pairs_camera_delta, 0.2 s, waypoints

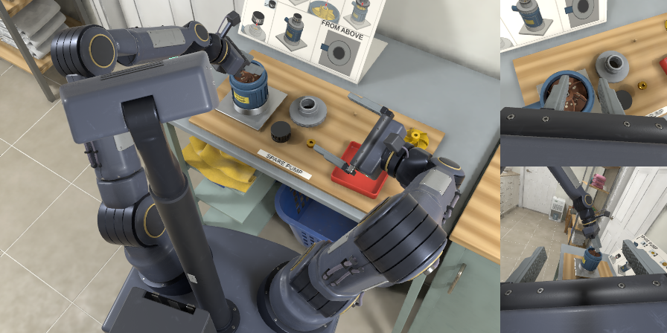R 170 -82 1103, -73 -49 48, 56 -83 0, 110. L 8 -261 1447, 64 11 76, 50 69 -52, 42. Camera 1244, -8 -55 -83

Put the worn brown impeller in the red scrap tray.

R: position x=+0 y=+0 z=+0 rotation rx=+0.1 ry=+0.0 rz=+0.0 | L: position x=-19 y=-13 z=+11 rotation rx=+1.4 ry=+1.0 rz=-2.6
